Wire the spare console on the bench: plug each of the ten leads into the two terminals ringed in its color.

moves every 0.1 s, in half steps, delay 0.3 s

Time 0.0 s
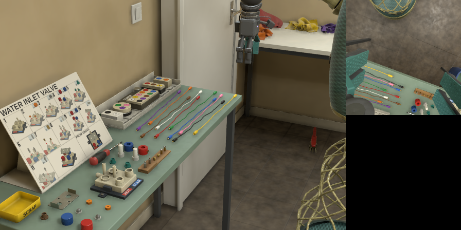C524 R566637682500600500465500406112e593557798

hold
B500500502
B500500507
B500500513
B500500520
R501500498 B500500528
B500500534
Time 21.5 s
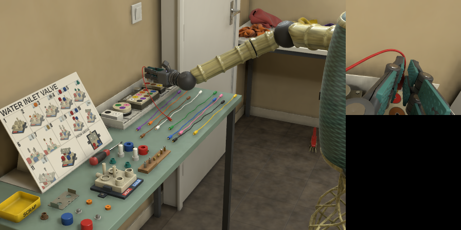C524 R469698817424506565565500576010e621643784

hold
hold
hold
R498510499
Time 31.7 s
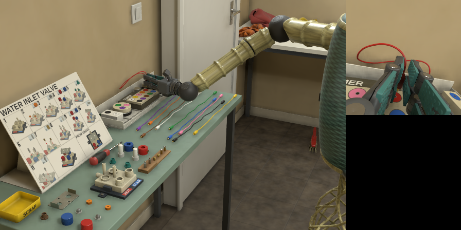C524 R469700795421500562562501579011e614636782

R498516499
R500514500499498497500
R501518498
R501528498497500495500
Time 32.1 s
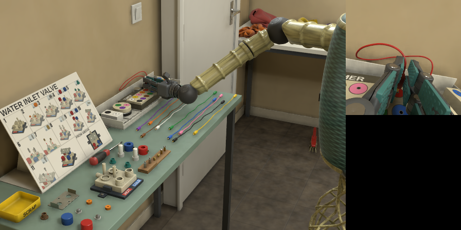C524 R468703795421500562562501579011e613638781

R501534496
R501532496496500494500
R501524496
R501514498497500497500
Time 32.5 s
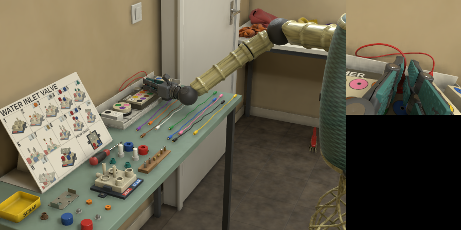C524 R468705795421500561561500579011e613639781

R501504498500500500500
R501502498
hold
hold
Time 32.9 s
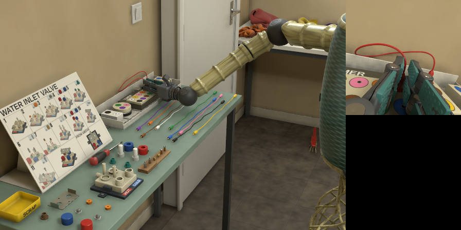C524 R468706795421500562562500579011e612640781

R501502498500498500510
hold
hold
hold
hold
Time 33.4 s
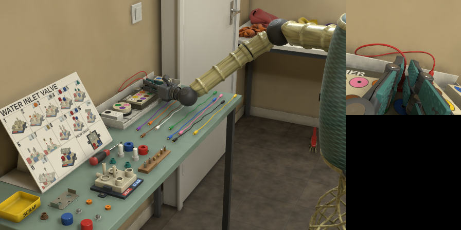C524 R468706795421500561561500579011e612640781

hold
hold
R523482482499500496500
R544468468499498489500
R559468469501494473500
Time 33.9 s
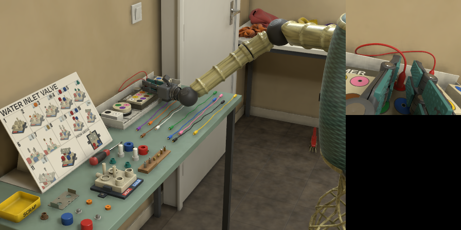C524 R468706795421500561561500579021e613640781

R564478479501490454500
R559488488500486443500
R555494493499486441500
R553496492499486441500
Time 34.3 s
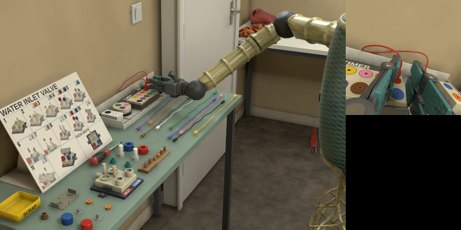C524 R476701791420508560559494580021e620633785

R553494492499486441500
R555494493499484439500
R557496494499482439500
R558498492500480441500
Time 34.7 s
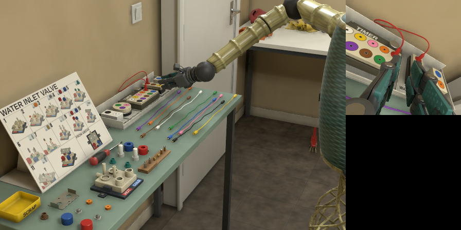C524 R490700788426544551541470586021e630613789

R559498492500476443500
R561500493499472445500
R561500495498468449500e483414461
R559504492497464453500e485428463
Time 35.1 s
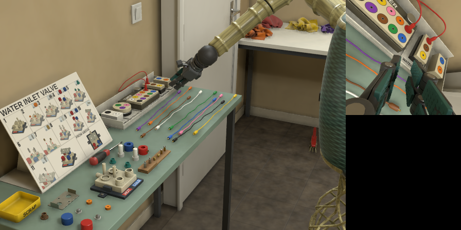C524 R502700787444572542513457590021e630590785

R557506494495462458500e492448474
R556508495494458462500e511474493
R557510494493454464500e531506514
R559514494490452467500
